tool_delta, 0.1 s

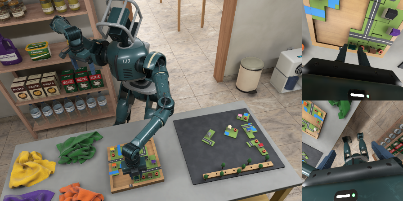R -406 685 987, 0 100 0, -87 0 49, 110. L -150 1028 553, 0 100 0, 98 0 20, 32. Base. Camera 1090, -5 69 72, 100 8 0

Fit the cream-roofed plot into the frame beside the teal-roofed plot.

R500500500 L506520475500500498500 B500500500
